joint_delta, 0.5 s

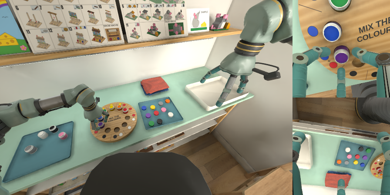R joints 111 56 -82 108 -125 141 91, 423 -306 1114, 0 0 -100, 0 100 0, 142, tips 0 -82 147, 71 41 147, -71 41 147. L joints 75 54 -87 112 -133 102 -32, 449 278 839, 0 0 -100, 53 -85 0, 49, tips 0 32 146, 28 -16 146, -28 -16 146. Torso joints 341. Base. Camera 108 -1 1380, 72 -1 -69, -1 -100 0

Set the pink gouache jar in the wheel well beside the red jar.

L513629501512538482392493t500497500i497502500m503502500 B500500500
